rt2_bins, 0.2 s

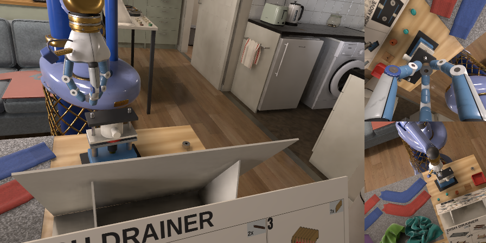R 469 -175 1012, 0 0 -100, -99 15 0, 19, tips 0 -16 147, 16 9 147, -16 10 146. Base. Camera 980 -381 1285, -61 61 -52, 65 75 12

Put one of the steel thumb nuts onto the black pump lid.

0 128 128 125 128 128 128 247 128 128 128 128 128 128 128 128 128 128 128 128
